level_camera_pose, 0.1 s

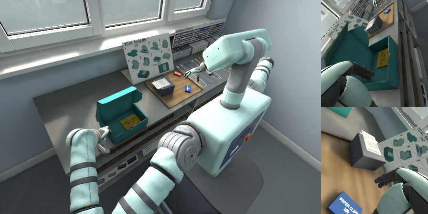R 331 707 918, 0 100 0, -98 0 19, 81, tips 13 -10 103, 18 89 104, 4 89 105. L -154 660 342, 0 100 0, -19 0 -98, 81, tips 13 11 103, 18 -89 104, 3 -89 105. Base. Camera 1537, 11 75 66, 99 -14 0
R583677480500600500402500519081t500500500i500500500m500500500 L461665336500600500481500402081t500500500i500500500m500500500 B500500500

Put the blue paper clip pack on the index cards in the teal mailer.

R583682479500600500402500518079t500508501i500495501m500495500 L461665335500600500481500402081
